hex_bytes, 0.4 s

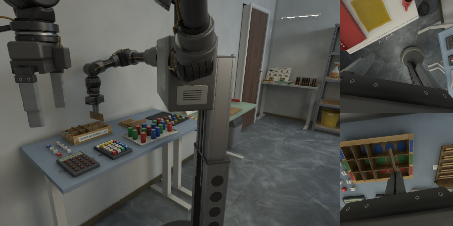R -478 405 1282, 0 100 0, 55 0 83, 2. L -227 111 375, 0 100 0, -18 0 98, 110. Base. Camera 545, 0 30 96, 100 -1 0

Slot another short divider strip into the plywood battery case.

8C66648F9811800938FFF800800800800800800000800800800
